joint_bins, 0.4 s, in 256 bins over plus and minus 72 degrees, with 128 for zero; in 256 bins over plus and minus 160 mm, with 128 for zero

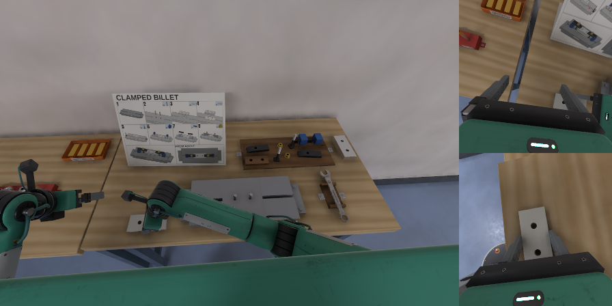R joints 26 -7 -67 89 -148 76 -18, 373 267 866, -1 51 -86, 100 0 -1, 57. L joints -19 34 23 137 -143 91 13, 409 430 1003, 51 3 -86, 6 -100 0, 110. Torso joints 761. Base. Head -4 52. Camera 128 -2 1545, 61 -4 -79, -7 -100 0

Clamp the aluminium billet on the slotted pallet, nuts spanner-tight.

128 128 128 129 128 129 129 109 128 128 128 128 128 128 128 255 128 128 128 128 128 128
